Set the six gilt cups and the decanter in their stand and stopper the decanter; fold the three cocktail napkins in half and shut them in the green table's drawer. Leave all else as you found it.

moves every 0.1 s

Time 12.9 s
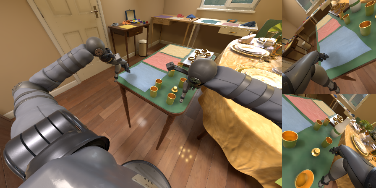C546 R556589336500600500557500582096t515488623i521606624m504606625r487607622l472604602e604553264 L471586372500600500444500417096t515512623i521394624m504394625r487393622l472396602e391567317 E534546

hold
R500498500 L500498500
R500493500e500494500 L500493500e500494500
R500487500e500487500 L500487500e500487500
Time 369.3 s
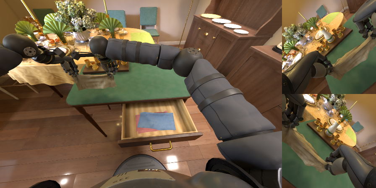C550 R453588363500600500475500597000t514537625i523548625m504549627r487547622l472549609e539546324 L406584358500600500493500400000t517455625i521442626m503449627r487452622l472451609e367549263 E494550

hold
hold
hold
hold
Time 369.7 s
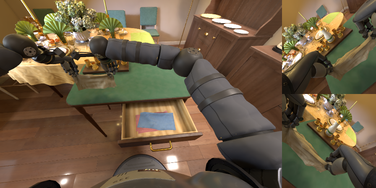C550 R453588363500600500475500597000t514537625i523548625m504549627r487547622l472549609e539546324 L406584358500600500493500400000t517455625i521442626m503449627r487452622l472451609e367549263 E494550

hold
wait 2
R505500499 L505499500
R512500499 L511499499
R521500498 L520499498499500500500
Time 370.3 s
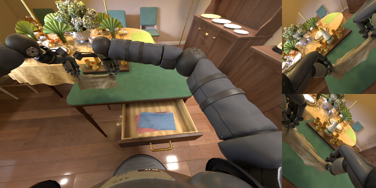C550 R456588362500600500475500597000t514537625i523548625m504549627r487547622l472549609e542546324 L409584357500600500493500400000t517455625i521442626m503449627r487452622l472451609e367548264 E494550

R528499498499500500500e529497503 L528500498
R534499497 L535500497
R538499496499500500500 L538499496499500500500e509495517
R540500496 L540499496e511493519
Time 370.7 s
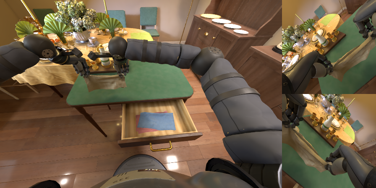C550 R472588361500600499475501597000t514537625i523548625m504549627r487547622l472549609e556546325 L425584356500600499493499400000t517455625i521442626m503449627r487452622l472451609e370547270 E494550

R540500497499500500500 L540499496499500500500
R540500497 L540499496
R539499496498500500500 L540500497
R539499496e538500491 L540500496499500500500
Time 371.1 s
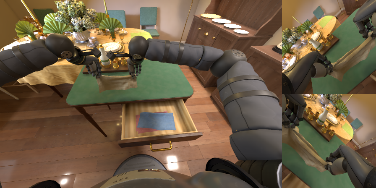C550 R489587359500600497475502597000t514537625i523548625m504549627r487547622l472549609e573547323 L442584354500600498493498400000t517455625i521442626m503449627r487452622l472451609e376545279 E494550

R540500496e537499489 L539500496
R540500497499500499500e537499487 L539499496499500500500
R539500497 L540500496
R539499496 L539500497499500500500e524493522
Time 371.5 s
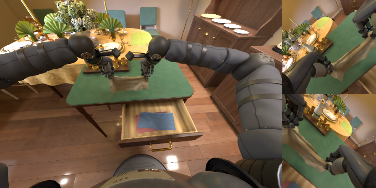C550 R507587358500600497475503597000t514537625i523548625m504549627r487547622l472549609e590547317 L460584353500600497493497400000t517455625i521442626m503449627r487452622l472451609e386543290 E494550

R539499496499500500500 L539499496
R539499495 L539499494499500499500
R538500493498500500500 L538499493
R534500490497500499500 L534500490498500500500
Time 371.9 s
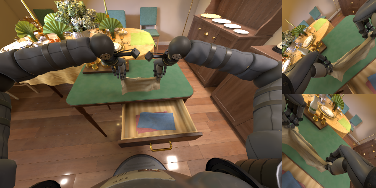C550 R524587355500600495476505597000t514537625i523548625m504549627r487547622l472549609e605549308 L477584350501600495494495400000t517455625i521442626m503449627r487452622l472451609e397541299 E494550

R530500487496500499500 L530500487497500500500
R526500483495500499500 L526500484495500499500e519494510
R523500481495500499500 L523500481494500499500
R521500480494500499500 L521501479495500500500
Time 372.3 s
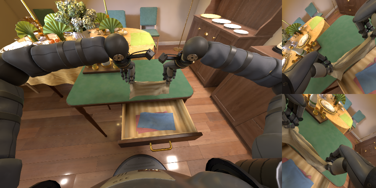C550 R535588347501599488476512596000t514537625i523548625m504549627r487547622l472549609e614549300 L488584342501599488494488401000t517455625i521442626m503449627r487452622l472451609e406539304 E494550

R521502478494500500500 L520502478495500500500
R519504478494500500500 L519504478494500499500
R516505479494500499500 L516506479494500499500
R509504488 L509504487
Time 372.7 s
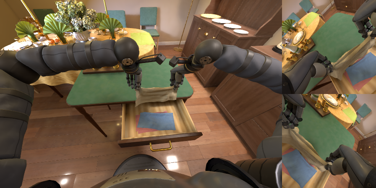C550 R543589337502598480476520595000t514537625i523548625m504549627r487547622l472549609e621550292 L496586333502598480494480402000t517455625i521442626m503449627r487452622l472451609e412540307 E494550

hold
R499500500
hold
hold
